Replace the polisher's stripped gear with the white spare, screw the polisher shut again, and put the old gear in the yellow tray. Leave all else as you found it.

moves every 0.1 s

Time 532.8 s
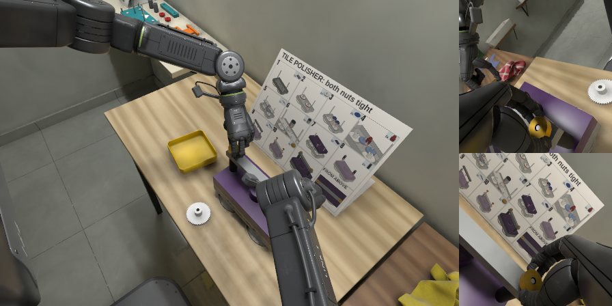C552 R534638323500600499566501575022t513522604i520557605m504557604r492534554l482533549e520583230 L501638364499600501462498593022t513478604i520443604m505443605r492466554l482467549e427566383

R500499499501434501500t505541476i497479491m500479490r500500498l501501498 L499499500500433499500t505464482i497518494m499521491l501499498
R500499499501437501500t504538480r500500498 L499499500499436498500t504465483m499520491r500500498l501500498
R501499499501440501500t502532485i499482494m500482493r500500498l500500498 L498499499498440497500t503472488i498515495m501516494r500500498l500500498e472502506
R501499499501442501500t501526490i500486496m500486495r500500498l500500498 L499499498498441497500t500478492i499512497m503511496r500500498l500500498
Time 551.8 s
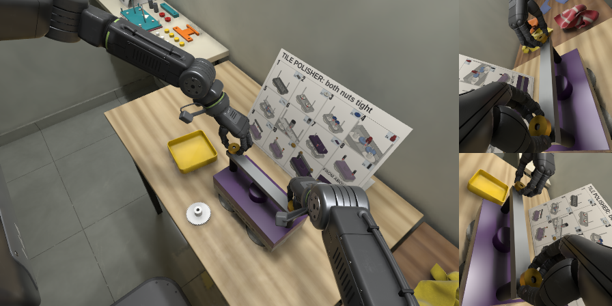C552 R534638322500600498488502599021t516524604i520558605m503556604r492534551l482533546e531569231 L501638364498600501406498533022t512477604i520443605m505442605r492467551l482466546e414563388

R500499500501438501500t494514495i499489497m502494498r499500498l500500498 L499499499500437497500t501493498i499505499m501504499r500500498l500500498
R500499500502434501500t494510497i499492498m501496499r500500498 L500499500501432498500t503495499i499504499m500504499r500499498l500499498
R500499500502431502500t496507498i499494499m501497500r500501498l500501498 L501499501502429498500t504497499i499504499m500504499r500499499l500499499
R500499500501434502500t497506499i499495499m500497500e491495564 L500499501502432498500t504495499i498507498m500507498r500498500e515538468
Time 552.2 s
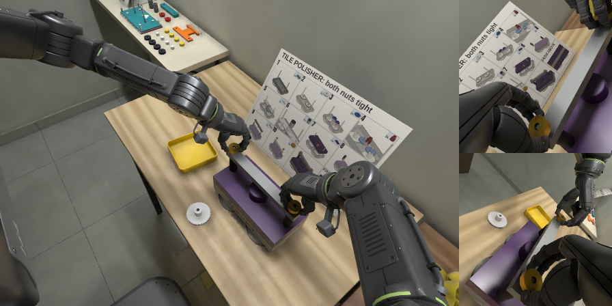C552 R534638322501600499428502569023t511522604i521557605m505558605r492534548l482533544e531568243 L501637364498600499406498466024t512477604i521442605m505441605r492466548l482465544e410576382

R500498500501452502500t499507499i499494499m500496499 L500499501502450498500t503489498i498509498m500509498
R499498500500472501500t500512497i498491498m500493498r500501499l500501500 Lt503481494i498512497m500511496
Rt501517495i498489497m500491497 Lt503475491i498514496m500512496r500499499
R499499499t501516495r500501499l500501500 Lt503477492i498511496m500509496l500500499
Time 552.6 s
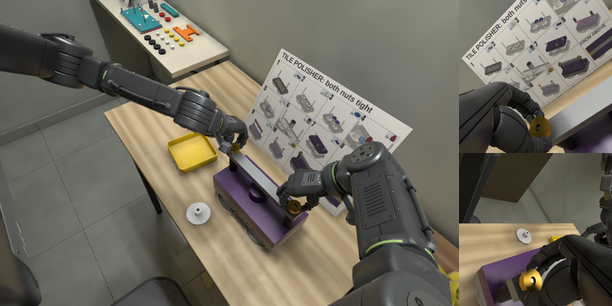C552 R534637323500600500406500535023t511522604i520557605m505558605r492535547l482535543e529567254 L501637364500600500428500430022t513478604i520444605m505443605r492464549l482465544e414582376

Rt501515496i498490497m500492497 Lt502481494i498509497m500507497
Rt501513497i498491498m500493498 Lt502484496i499508498m499506498r499500499
Rt501509498i499494499m500495499 L499499500500500501500t501490498i499505499m500504499r500500499
R499498499501500499500t500503500i500498500m500499500 L499498500498499502500t500497500i500502500m500501500r500499500
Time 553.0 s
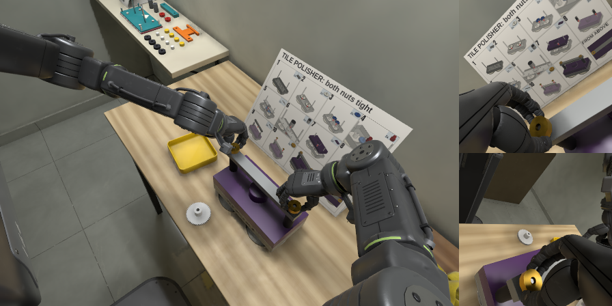C552 R534637323500600500406500534023t511522604i520557606m505558605r492536547l482535543e529567255 L501637364500600500429500429023t513478604i520443605m505443605r491464547l482465543e414582375

R499498499502503498500t500499500i500501500m500501500 L500498500497504504500t500501500i499500500m501500500r500500501
R499498499502519498500m500501500 L499498500497523503500i500499500m500499500
R499498499502536499500t500498499i500502499m500502499 L499499499497544502500t500501500i500498500m500498500
R499498499502549500500t500498500i500502500m500502500e508500454 L499499499497560500500t500502500i500498500m500497500
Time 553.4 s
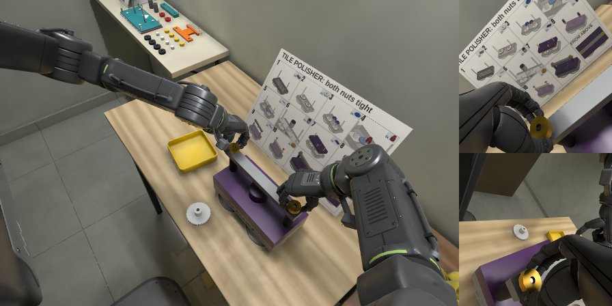C552 R534637323502600501412502548027t511520604i521559606m505560605r492536547l482535543e530567249 L501637364496600498417495444027t513480605i520441605m505441605r492464548l482465543e413580378

R499499498502554501500t500495500i500505500m500505500r500500501l500500501 L498498498497567498500t500505500i500495500m500495500r500501501l500500501
R499499498502555501500t501496500i499504500m500503500r500499503l500498502 L499498499497568497500r500501504l500501503
R498499498502555501500m500502500l501498505 L499497501496566496500i500497500r500500503l501502503
R498499499503553501500r500499505l500499503 L500497503497563496500r500500503l501501504
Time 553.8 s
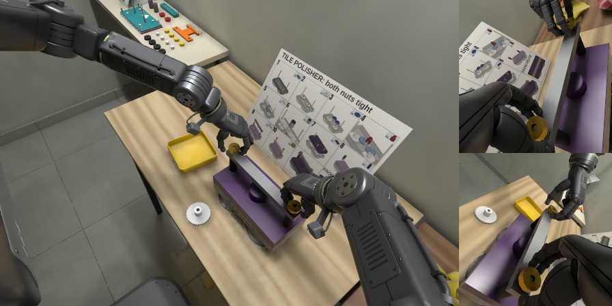C552 R535637322503600499453502588035t511516604i520564605m505563605r492535549l482534545e532566235 L501638363494600498401494514036t513485605i520436605m505436605r492465551l482466545e412568386

R497498499503552501500t501499500r500499504l500500502 L501496504497562496500r500500502l500500503
R496498500504552501500r500500503l500500501 L502496502496563496500l500500503
R496498500503554501500r500500502l500500501 L502496499495566496500r500500502
R498498501504556501500r500500502l501499502 L502496497495569497500
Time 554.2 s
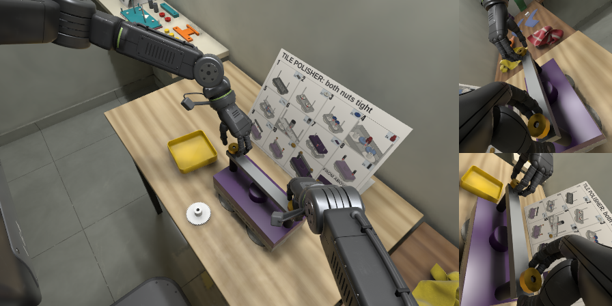C552 R534637322502600499508501600036t512515604i520564605m505564605r492534553l482533548e530569228 L501638365495600500431497573037t513485605i520436605m505436605r492465553l482467549e420566386

R500497501503558500500l500500501 L501497496495571497500l500500501e563499475
R502498500503549499500l500500501 L500497496495559498500r500501501e558493477
R502498499502532499500r500500501l500500501 L500496498496538499500e541492483
Le522494490
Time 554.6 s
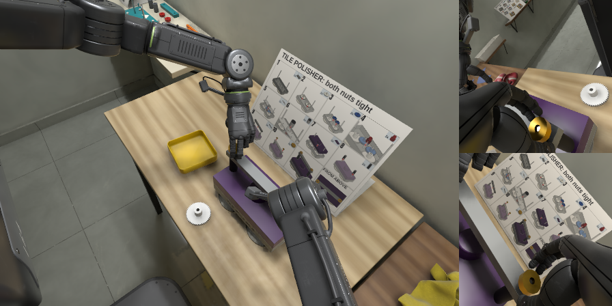C552 R534637323501600501557498582036t512515604i520564605m505564605r492534555l482533549e523579228 L501637364496600497489502599037t513485605i520436605m505436605r492466555l482467550e436565379

hold
Lr500500501
L499499499
hold
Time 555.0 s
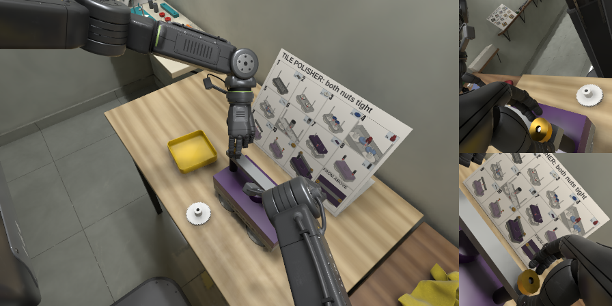C552 R534637322502600501561498579036t512515604i520564605m505564605r492534556l482533550e522580228 L501637364496600497495503600037t513485605i520436605m505436605r492466556l482467550e438564378

Ri500499500 Lt500499500i500501500m500501500
R500500500500501500500t500504500i500495500m500495500 L499500499501500498500t500494500i500506500m500505500
R500501500499501501500 L498501499503501496500
R499501500498501502500t500504500i500495500m500495500 L498501500503500496500t500495500i500506500m500505500
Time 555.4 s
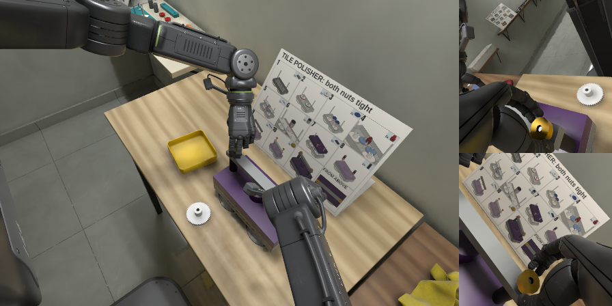C552 R534637322502600501562498579030t512518604i520560605m505560605r492534556l482533550e522580228 L502637364498600498496502600029t513481605i520441606m505440605r492466556l482467550e437564379

Rt500503500i500496500m500497500 Lt500493498i499503499m500503499r500500499
R499500500499489501500t501500500i500499500m500499500 L499500500501486499500t501479493i498509497m500509496r500500498l501500498
R500500500500471500500t502516496i499492498m500492497r500500499l500500499 L499500500501465499500t502473490i498513496m499512495
R499500499500456500500t504535485i498482494m499483492r500500497l501500498 L499500500501445499500m499512495r500500497e454498522
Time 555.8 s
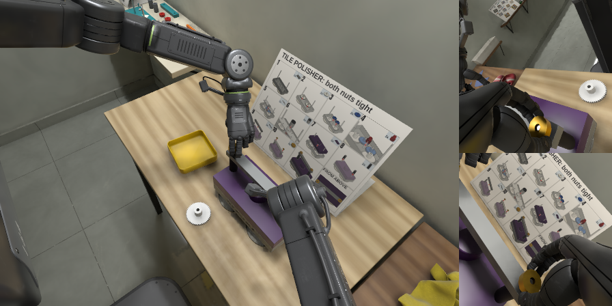C552 R534637323500600499554501584025t513520604i520557605m505557605r492534555l482533550e524578229 L501637365499600500483500599023t513477604i520443605m505442605r492466554l482467548e433565381

R499499499500447501500t507547472i497475489m499477488 L499499500501434499500t503471488i498515495m499514494l500500498
R499499499500447501500t506543475i497476490m499479489l501500498 L499499500500432499500t503469486i498517494m500516493r500500498
R501498500501450501500t506540478i497475490m500478490r500500498l500500498 L499499500499435498500r500500498l500500498
R502498500501453500500t504534483i499479492m503482492r500500498 L499499500498440498500t502474489i498514495m500513495r500500498l501499498
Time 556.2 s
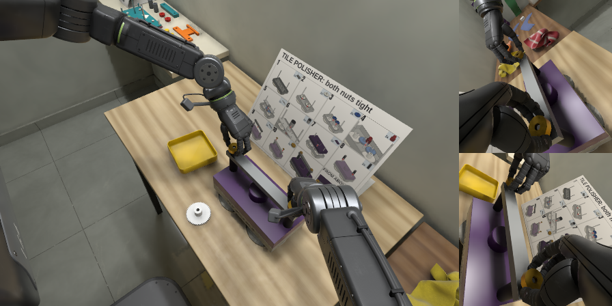C552 R534638322500600498500502600020t514524603i521557605m502556604r492534552l483533547e531568230 L501637365498600502423497564022t514477604i520443605m506442604r492466552l482467546e419562388

R502498500501454500500t501526489i497483494m503485494r500500498l500500498 L499499499498442497500t501478492i498511497m499511497r500500498e476508501
R500499500501454500500t500519493i495489496m499489496r500500498 L499499498499442497500t501481493i498510497m499509497r500500498l500499498
R500499500501451501500t498512497i497491498m500493498r500500498l501501498 L499499499500438498500t501483494r500500498
R500499500501447501500t497507498i498493498m500495498r500500498 L500499500501432498500t502485496i499509498r500499498l500500498
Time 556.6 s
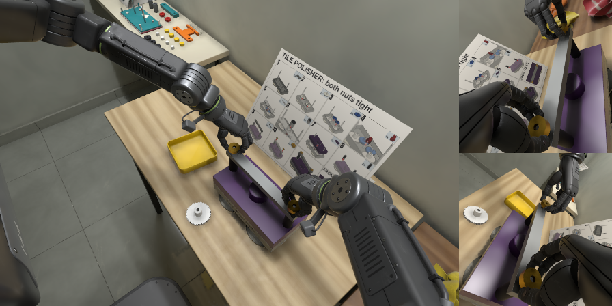C552 R534637322501600499452502588022t515523604i521558605m505557605r492534550l482533545e532566236 L501637364498600500400498507022t511476603i520442605m506440605r492466549l482466544e412566387

R499499500500444501500t496505499i498494499m501496499r500500498l500501498 L501499502501428498500l500499499
R499499500500442501500t496503499i498495499m501497499r499501499e491498556 L500499502502426498500t504483494i498510497m499512496e515543466
R499498499500453501500t496504499i498493498m501496499l499501500 L499499502502439498500r499499499
R499498499500469501500t498511497i498490498m500493498r499502500 L499499501502460499500t503483494m499509497
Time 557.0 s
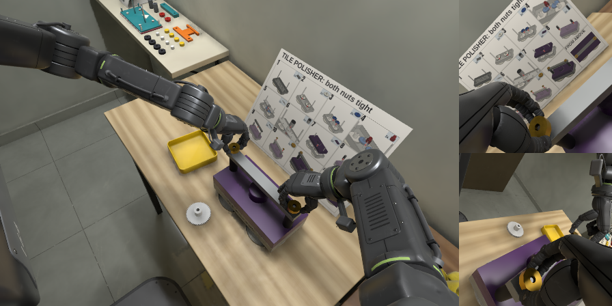C552 R534637323501600500411500546024t512522604i521558605m505557605r491534548l482534543e530566251 L501637364500600499422499438023t513478604i520443605m505442604r492465548l482465543e413579378

Rt500519494i498487496m500489496r500501500 Lt502479492i498511497m500510496
Rt502525491i497484495m500486495r500501499 Lt502474490i498513497m500512496r500499499
Rt502524492m500487495l500500499 Lt502471488i498514496m500513495
Rt502521493i497486496m500488496 L498499500501499500500t502469488i498516495m499515495
